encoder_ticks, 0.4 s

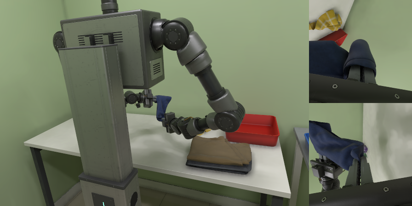R joints 8 33 -75 100 25 -1 -66, 400 -49 146, 68 70 -20, -14 -14 -98, 4. L joints -1 -9 0 100 -47 -27 127, 526 10 238, 68 -69 -24, 56 28 78, 4. Torso joints 931. Base. Camera -715 -499 636, 87 39 -30, 39 -92 -8
2143,2426,1199,3181,2335,2039,1302,4,2042,1951,2052,3191,1515,1742,3497,4,931,0,0,2048

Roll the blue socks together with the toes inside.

2168,2338,1211,3046,2334,2109,1322,2,2044,1940,2073,3188,1488,1755,3653,0,931,0,0,2048
